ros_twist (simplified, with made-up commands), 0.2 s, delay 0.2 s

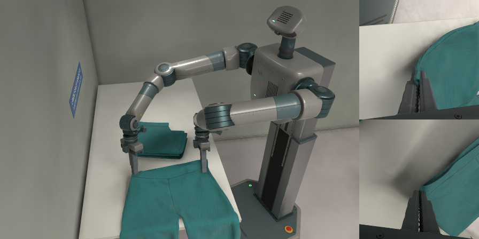R 765 -128 877, 7 25 -96, -28 93 22, 3. L 449 4 867, 11 36 -93, 29 88 37, 4. Base. Camera 1033 934 2007, -35 -72 -60, -90 44 -1

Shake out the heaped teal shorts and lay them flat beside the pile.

right_twist: {linear: {x: -0.018, y: -0.077, z: -0.042}, angular: {x: 0.00, y: 0.00, z: 0.00}}
right_gripper: {position: 0.003}
left_twist: {linear: {x: -0.019, y: -0.076, z: -0.037}, angular: {x: 0.00, y: 0.00, z: 0.00}}
left_gripper: {position: 0.004}
cmd_vel: {linear: {x: 0.000, y: 0.000}, angular: {z: 0.00}}
